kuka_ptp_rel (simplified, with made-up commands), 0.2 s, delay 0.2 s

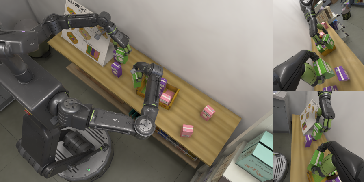R joints 66 60 -68 95 107 -63 -21, 470 -223 976, -24 18 -95, 61 79 0, 51, tips 16 14 124, 24 80 126, 6 80 125, -10 43 56, -22 42 51. L joints 78 14 -72 74 88 -66 -25, 530 -59 1007, 0 0 -100, -19 98 0, 51, tips 14 -13 124, 24 -79 125, 6 -79 125, -10 -43 56, -22 -42 51. Torso joints 461. Base. Camera -64 -692 2116, 35 31 -88, 64 -77 -1

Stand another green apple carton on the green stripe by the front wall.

R: PTP_REL {A1 4.16, A2 -5.46, A3 -0.80, A4 -10.89, A5 2.26, A6 -13.63, A7 -14.75}
R: GRIP(35.8)
L: PTP_REL {A1 0.09, A2 0.06, A3 0.06, A4 0.05, A5 0.07, A6 -0.09, A7 0.02}
L: GRIP(35.9)
SET_torso({t1 -1.1})
